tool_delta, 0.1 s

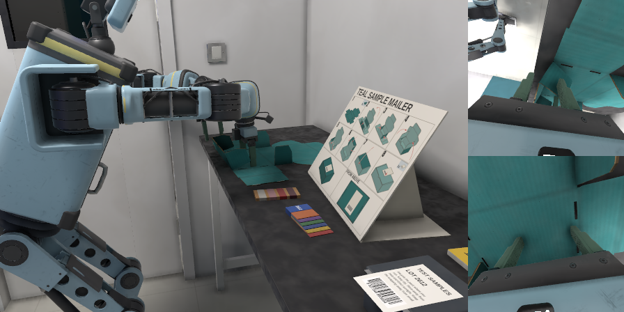R 33 390 1209, 6 100 1, 27 0 -96, 94. L -90 340 1343, 13 87 -47, 97 0 26, 47. Base. Camera 1235, -1 30 95, 100 5 0

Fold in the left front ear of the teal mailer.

R500501510498500500501 L487503517500500500464 B500500500
